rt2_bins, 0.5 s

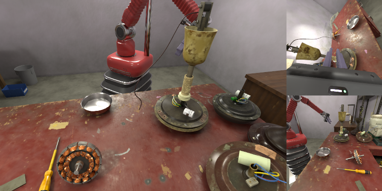R 339 539 266, 93 -11 -36, -38 -27 -89, 17. Camera 1031 727 479, -73 -39 -57, -50 87 4

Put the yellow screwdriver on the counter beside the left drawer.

0 135 152 114 191 139 92 222
